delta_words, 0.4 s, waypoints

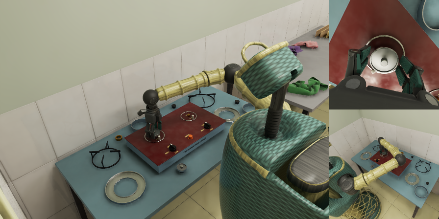R -115 969 1224, 0 100 0, 43 0 90, 77. Base. Camera 1080, -3 56 83, 100 6 0

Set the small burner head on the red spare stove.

R right 14 up 34 near 21 tipaway 0 B500500500
